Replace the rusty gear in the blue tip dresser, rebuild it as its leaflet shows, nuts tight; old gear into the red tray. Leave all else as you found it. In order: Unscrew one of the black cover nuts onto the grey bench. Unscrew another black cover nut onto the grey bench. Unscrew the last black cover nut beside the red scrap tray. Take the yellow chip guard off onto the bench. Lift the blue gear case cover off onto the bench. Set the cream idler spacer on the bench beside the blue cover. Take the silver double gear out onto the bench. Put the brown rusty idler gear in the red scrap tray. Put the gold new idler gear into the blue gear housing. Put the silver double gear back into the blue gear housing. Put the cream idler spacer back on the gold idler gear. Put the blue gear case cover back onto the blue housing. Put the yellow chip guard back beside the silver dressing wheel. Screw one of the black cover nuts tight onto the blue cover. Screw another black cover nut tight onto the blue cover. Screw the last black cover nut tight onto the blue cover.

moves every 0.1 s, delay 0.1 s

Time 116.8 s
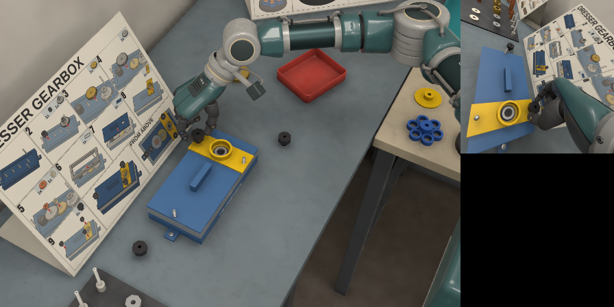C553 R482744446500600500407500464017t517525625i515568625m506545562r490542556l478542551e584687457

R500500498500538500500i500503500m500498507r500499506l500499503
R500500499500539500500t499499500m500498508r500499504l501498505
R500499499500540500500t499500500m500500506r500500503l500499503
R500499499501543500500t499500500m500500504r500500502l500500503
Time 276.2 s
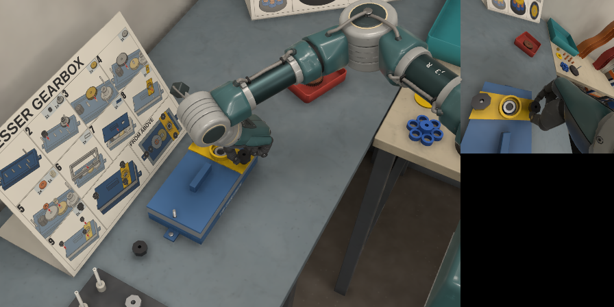C553 R506744432499600500580500561011t515529623i516565625m507545563r490543556l478542551e559679447

R500500497499499499500t502508498i501491497e497492499
R500500497499496499500t500501500i500499500e499490500
R499499498499488500500t500499500i500501500
R500500498500479500500t500498500i500501500
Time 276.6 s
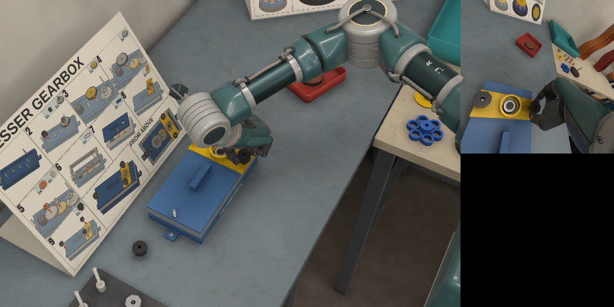C553 R506744432500600500577500564013t515528624i515567625m507545563r490543556l478542551e558677447

R501500498500464500500t500497500i501501500e509489506
R501499498500451500500t500497500i501501500
R500498499500445500500t500495500i500503500m500499504r500499502l500499501
R501499499501445500500i499504500m500498507r500498506l501498505e532485515
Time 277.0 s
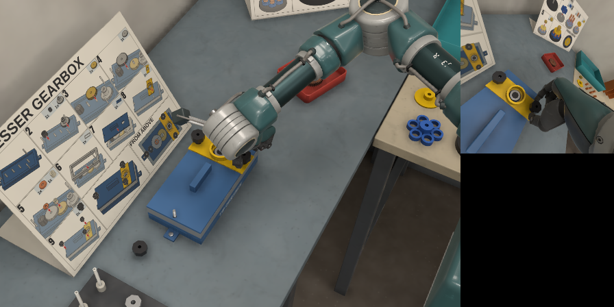C553 R505744432500600499528501596017t515525624i516569626m507545563r490543556l478542551e563672450

R501500499501445500500t500496501i499503500m500498507r500499505l500499503
R500499499500444500500m500500506r500499503l501499505e546489516
R500499500500444500500m500500505r500500502l500500503
R501499499500445500500r500500502l500500502
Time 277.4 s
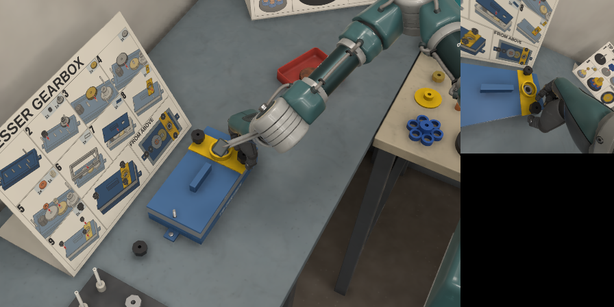C553 R505744432501600500448501586022t515521624i515573626m507543571r490541561l478540556e579667456

R501500499500447500500r500500502l500500502e546497507
R500500499500450500500r500500502
R500499500500457500500r500500502e524490501
R500499500499466501500r500500502l501499501
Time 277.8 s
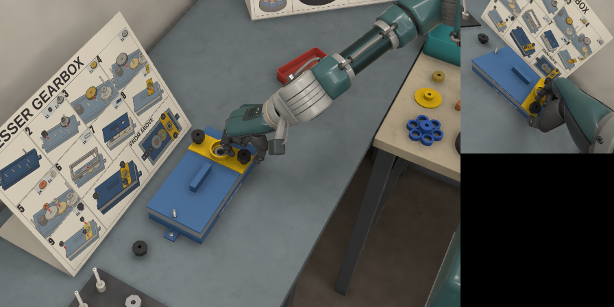C553 R506744431502600501403501526022t515520625i515573626m507543574r490541564l478540559e597665459

R499499499499470500500
R500500499499471500500r500499501
R500499500499473500500e499497499
R500499500500474500500
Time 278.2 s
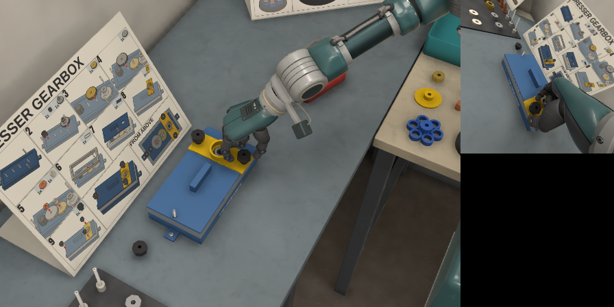C553 R506744432501600500402501482022t515520625i515573626m507543574r490540566l479539559e600660459

R500499498500473501500
R500499498500473500500
R501500498500470500500
R501499497500463500500
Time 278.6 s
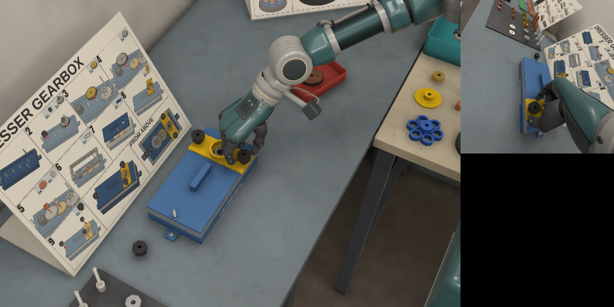C553 R506744432501600501416501446022t515520625i515573626m507543574r490540566l479539559e599664459

R501499497499457500500
R500499498499452500500e466513496
R500499498500447500500
R500499498500444501500e452506489
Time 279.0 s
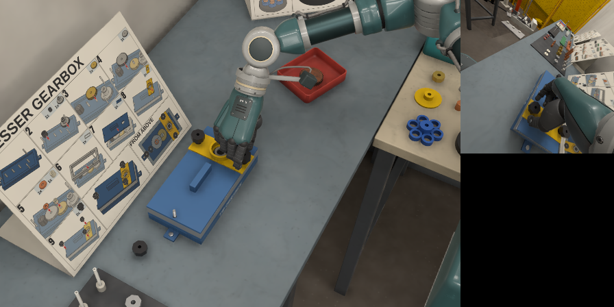C553 R506744432500600500466500406022t515520625i515573626m507543574r490540566l479539559e590670459

R501500498500443500500
R501499499501444500500e450502482
R501500499501444500500
R501500499502444500500e460497481
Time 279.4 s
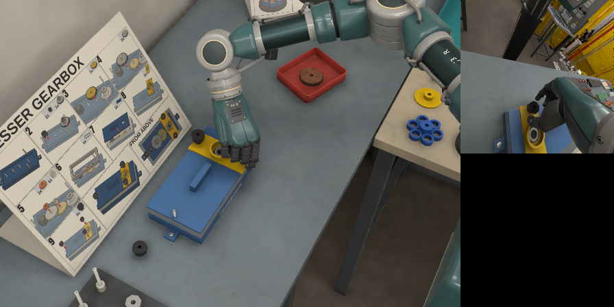C553 R505743432499600499546500411022t515520625i515573626m507543574r490540566l479539559e570672453

R501500499502443499500
R500499500502443500500e472492483
R500499500502446500500
R501499500502465500500
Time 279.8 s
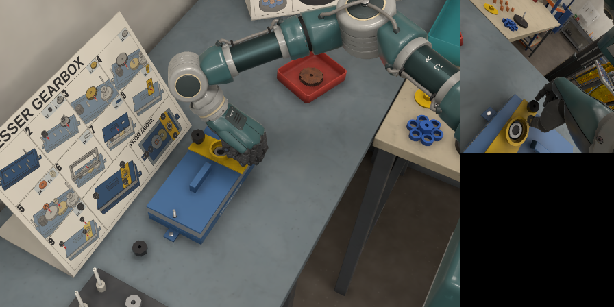C553 R505744431499600498597500475022t515520625i515573626m507543574r490540566l479539559e557671446

R501500500502486499500
hold
R500500499501500500500
Rt500503500i500497500
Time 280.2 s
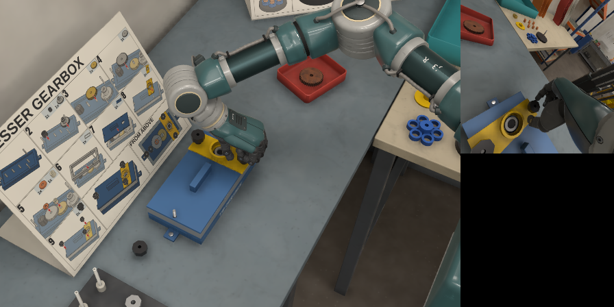C553 R506744432500600499600500496022t515520625i515573626m507543574r490540566l479539559e554669444

R501499499t500506500i500495500
R501499501i500495500
R501499501500501500500t500505500i500494500
Rt500505500i500494500
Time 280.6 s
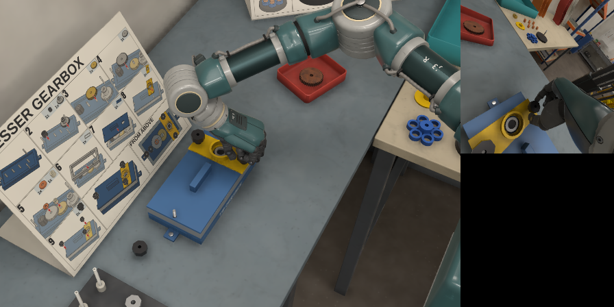C553 R506744432500600500600500496015t515526625i515568626m507543574r490540566l479539559e554669445

R500499498500503500500t500505500i500494500
R500500498500505500500t500503499i500496499
R500500498500511500500t501509497i502489497m500500498r500500498l500500498
R500500498500518500500t502515495i503483494m500500497r500500497
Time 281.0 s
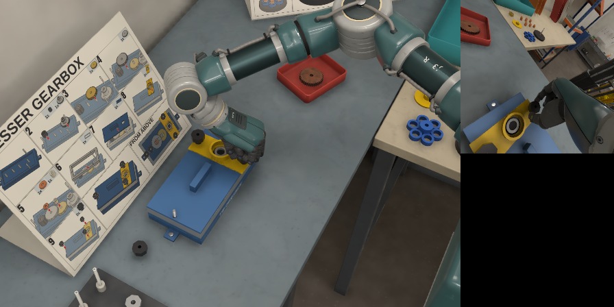C553 R506744432500600500599500490012t515528625i515566626m507543574r490540566l479539559e555670445

R500500499500532501500t502517495i503482494m500500497r500500497l501500497e508504506
R500499499500547501500t502517495i502482494m500500497r500500497
R501499499500555500500m500500497r500500497l501501498e525505515
R500499499500556500500t502517495m500500497r500500497l500500498
